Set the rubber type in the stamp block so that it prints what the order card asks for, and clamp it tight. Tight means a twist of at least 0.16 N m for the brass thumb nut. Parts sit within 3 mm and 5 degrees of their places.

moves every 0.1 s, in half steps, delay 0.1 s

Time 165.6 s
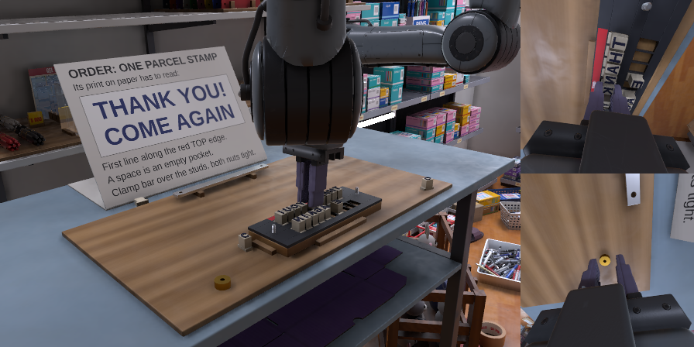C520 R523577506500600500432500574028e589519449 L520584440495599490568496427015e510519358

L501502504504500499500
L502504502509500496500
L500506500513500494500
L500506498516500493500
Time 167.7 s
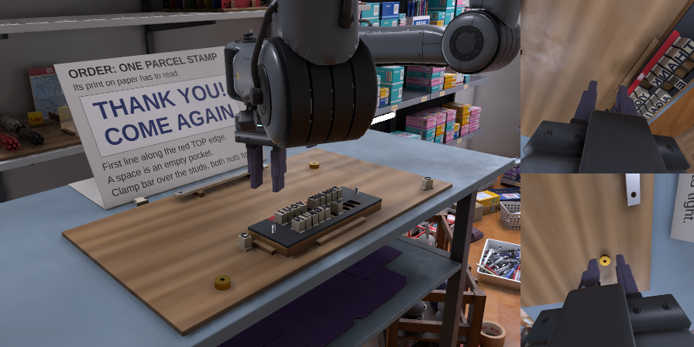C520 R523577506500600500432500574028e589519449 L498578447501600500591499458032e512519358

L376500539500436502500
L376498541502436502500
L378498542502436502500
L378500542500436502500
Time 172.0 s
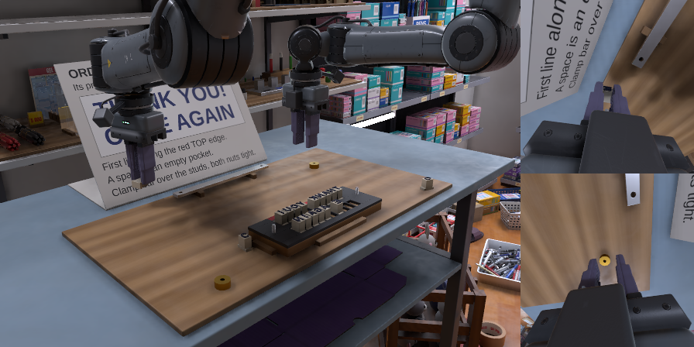C520 R523577506500600500432500574028e589519449 L443580461499600500578501437015e483510385

L513496486500602500500
L513498484498602500500
L513498484498602500500
L513498486500598498500
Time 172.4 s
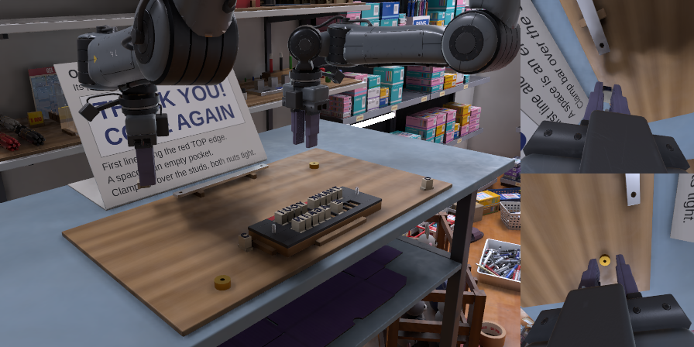C520 R523577506500600500432500574028e589519449 L446579457499600500509500400015e479509384

L512498488498580498500e493498497
L508502491498558500500e509506496
L507526497500530500500e498504487
L502548498500508500500e485500483
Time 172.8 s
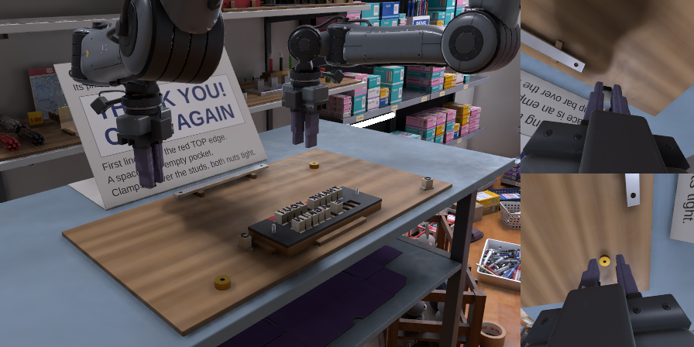C520 R523577506500600500432500574028e589519449 L449579455500600500450500414015e477508383

L498546498
L498534500
L500522502
L500512500502500500517
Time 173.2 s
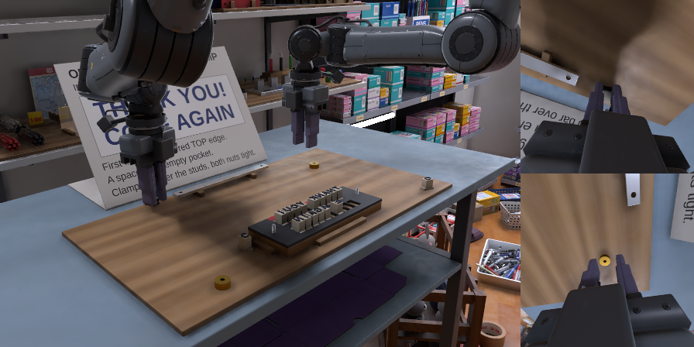C520 R523577506500600500432500574028e589519449 L449588455500600500446500416015e474508381

L500504500
hold
hold
hold
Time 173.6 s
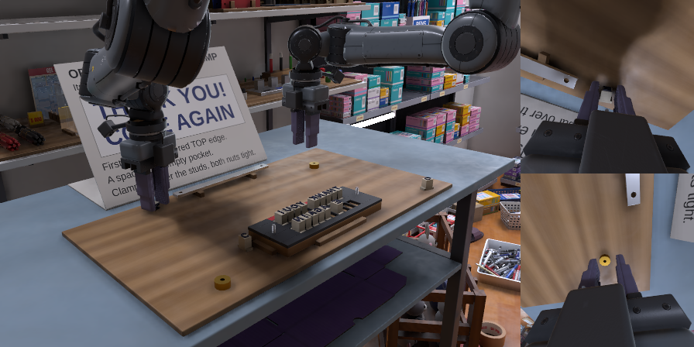C520 R523577506500600500432500574028e589519449 L449590455500600500446500416032e473508380

hold
L500498500
L500486500
L500472500
L500458502
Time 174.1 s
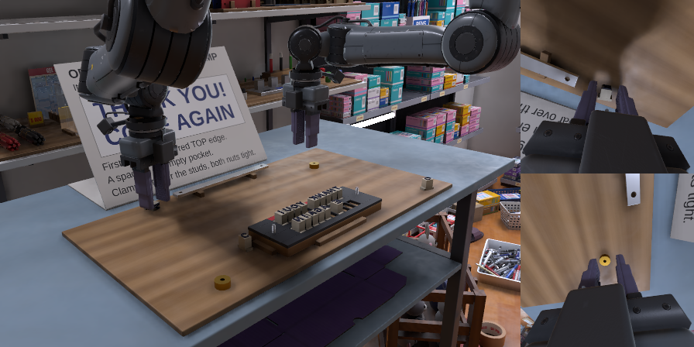C520 R523577506500600500432500574028e589519449 L449587455500600501447500416032e474508380

L500452500
L500468500
hold
hold
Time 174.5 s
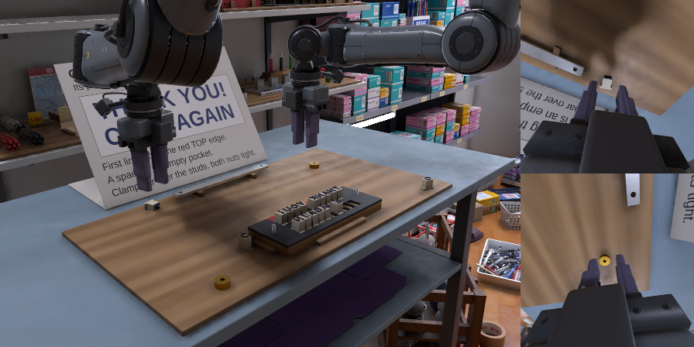C520 R523577506500600500432500574028e589519449 L449579455500600501447500416032e476509381

hold
L498496498506500511500
L500492498515500525500
L505492495520500534500
L509492498523500539500
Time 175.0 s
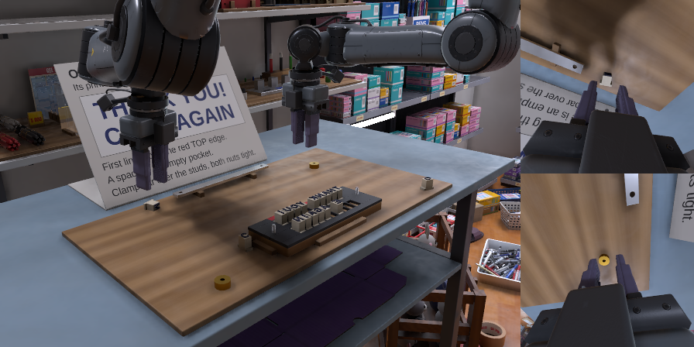C520 R523577506500600500432500574028e589519449 L449579455490599506447500415032e475510374

L508492500525500537500
L509494498524500533500e431460436
L507496495523500531500e438456464
L509496496521500530500e438452492
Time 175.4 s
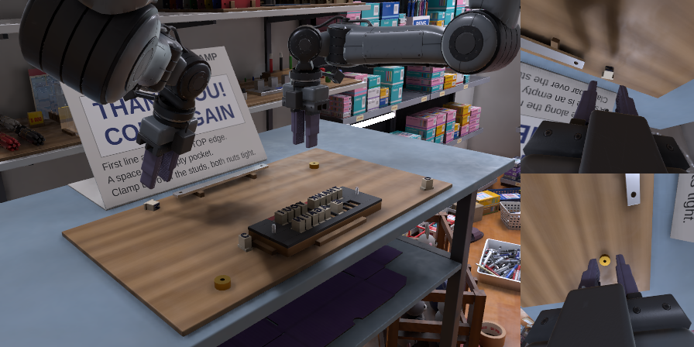C520 R523577506500600500432500574028e589519449 L450577454463590522447499415032e463505357

L505496495521500530500e441452521
L505498497519500530500e452458546
L505500495519500530500e469468565
L507498493519500530500e488478581
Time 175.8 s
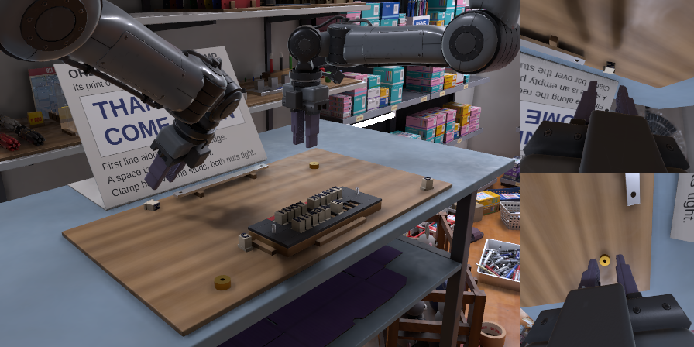C520 R523577506500600500432500574028e589519449 L452576453444575535447500415032e451495360

L506506491519498530500e511490592
L503524493519498530500e537508593
L504526499516500523500e546520570
L506512501508500512500e530516534
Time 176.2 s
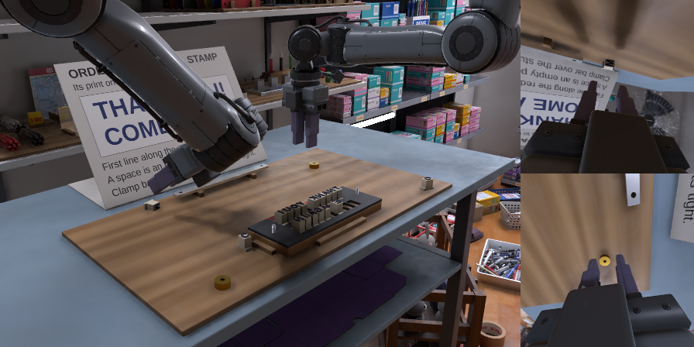C520 R523577506500600500432500574028e589519449 L453578451429556544447500415032e452493378

hold
hold
L500502500500500500500
hold
